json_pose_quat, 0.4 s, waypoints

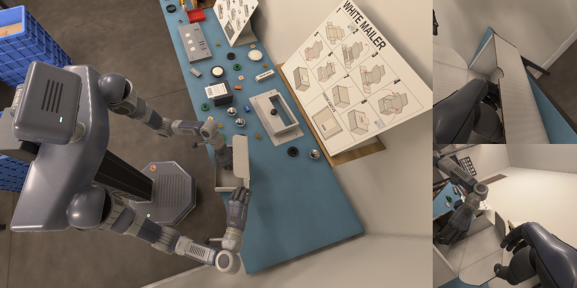R 545 -163 1010, 48 61 -63, -16 76 62, 32, tips 15 24 124, 21 71 125, 4 72 125, -13 71 121, -28 73 109. L 501 39 820, 31 11 -95, -27 96 2, 31, tips 15 -24 124, 21 -70 125, 4 -70 125, -12 -71 122, -27 -73 109. Base. Camera 459 -272 1824, -1 38 -93, 100 -3 -2
{"right": {"position": [0.545, -0.163, 1.010], "rotation": [0.262, 0.010, 0.902, 0.343], "gripper": 0.032, "thumb": [0.015, 0.024, 0.124], "index": [0.021, 0.071, 0.125], "middle": [0.004, 0.072, 0.125], "ring": [-0.013, 0.071, 0.121], "little": [-0.028, 0.073, 0.109]}, "left": {"position": [0.501, 0.039, 0.820], "rotation": [0.162, -0.131, 0.977, 0.033], "gripper": 0.031, "thumb": [0.015, -0.024, 0.124], "index": [0.021, -0.070, 0.125], "middle": [0.004, -0.070, 0.125], "ring": [-0.012, -0.071, 0.122], "little": [-0.027, -0.073, 0.109]}, "base": [0.000, 0.000, 0.000]}

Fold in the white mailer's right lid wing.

{"right": {"position": [0.581, -0.192, 0.993], "rotation": [0.168, 0.106, 0.903, 0.381], "gripper": 0.031, "thumb": [0.015, 0.023, 0.124], "index": [0.021, 0.070, 0.125], "middle": [0.004, 0.070, 0.125]}, "left": {"position": [0.501, 0.039, 0.819], "rotation": [0.161, -0.131, 0.978, 0.035], "index": [0.022, -0.071, 0.125]}}
